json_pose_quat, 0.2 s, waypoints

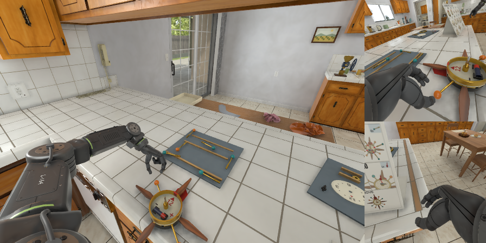R 311 -642 112, 11 60 -79, 78 -54 -31, 32, tips 13 17 104, 20 61 105, 5 62 106, -8 34 55, -18 32 50. L 439 433 70, -35 -35 -87, -73 68 2, 32, tips 12 -17 104, 20 -62 106, 5 -62 105, -8 -34 55, -18 -32 50. Base. Head 37 29. Camera 125 54 574, 70 53 -48, 60 -80 0
{"right": {"position": [0.311, -0.642, 0.112], "rotation": [0.265, -0.859, -0.397, -0.188], "gripper": 0.032, "thumb": [0.013, 0.017, 0.104], "index": [0.020, 0.061, 0.105], "middle": [0.005, 0.062, 0.106], "ring": [-0.008, 0.034, 0.055], "little": [-0.018, 0.032, 0.050]}, "left": {"position": [0.439, 0.433, 0.070], "rotation": [0.239, 0.389, -0.884, 0.095], "gripper": 0.032, "thumb": [0.012, -0.017, 0.104], "index": [0.020, -0.062, 0.106], "middle": [0.005, -0.062, 0.105], "ring": [-0.008, -0.034, 0.055], "little": [-0.018, -0.032, 0.050]}, "base": [0.000, 0.000, 0.000], "head": [0.642, 0.498]}

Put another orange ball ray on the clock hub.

{"right": {"rotation": [0.266, -0.858, -0.397, -0.188], "ring": [-0.008, 0.034, 0.056]}, "left": {"position": [0.447, 0.436, 0.078], "rotation": [0.233, 0.429, -0.866, 0.105], "gripper": 0.035, "thumb": [0.012, -0.016, 0.104], "index": [0.019, -0.062, 0.106], "middle": [0.005, -0.064, 0.105]}, "head": [0.641, 0.498]}
